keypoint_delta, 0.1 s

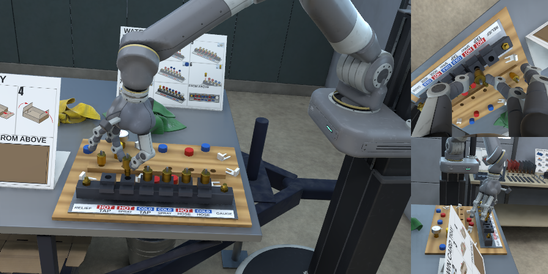R -136 568 857, -9 99 6, -82 -11 56, 19, tips 0 -22 175, 30 95 176, 0 21 177, -30 95 176. Camera 707, 5 49 87, 99 -10 0

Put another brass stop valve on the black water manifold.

R501502499487499509512502492t500511496i500499500m500484494r500499500
